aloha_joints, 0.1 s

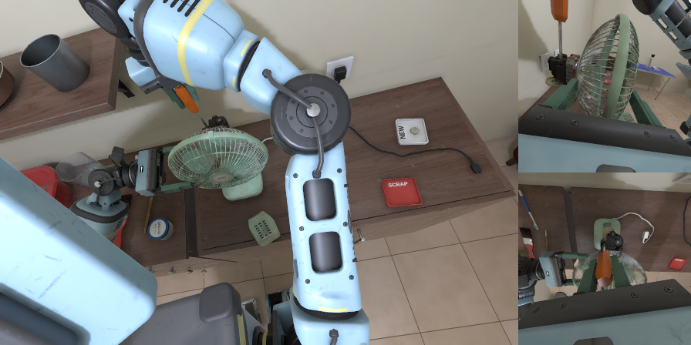R joints 137 19 -89 63 106 -107 -142, 566 -136 408, 1 -1 -100, 16 -99 1, 25. L joints 68 17 -40 95 -70 59 -54, 479 -63 281, -13 -99 -7, -99 13 0, 93. Torso joints 444. Base. Camera 170 -266 786, 42 6 -91, -26 -95 -18
[1.183, 0.301, -0.701, 1.662, -1.224, 1.021, -0.936, 0.84, 2.384, 0.325, -1.560, 1.106, 1.859, -1.875, -2.481, 0.23, 0.444, 0.000, 0.000, 0.000]

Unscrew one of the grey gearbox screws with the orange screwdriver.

[1.185, 0.300, -0.701, 1.660, -1.225, 1.021, -0.936, 0.84, 2.381, 0.322, -1.564, 1.098, 1.863, -1.875, -2.385, 0.00, 0.444, 0.000, 0.000, 0.000]
